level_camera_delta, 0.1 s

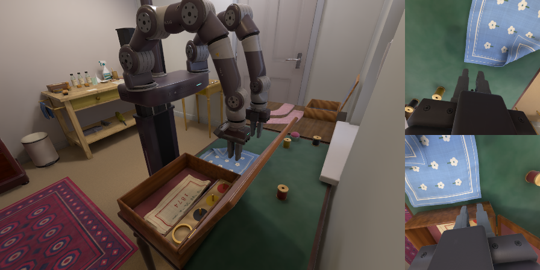R 100 404 579, -1 100 0, 80 1 -61, 19. L 222 402 739, 0 100 0, -80 0 60, 19. Base. Camera 1269, -3 47 88, 100 6 0

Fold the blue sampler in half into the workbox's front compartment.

R499518500500499500515 L499518500500500500516 B500500500
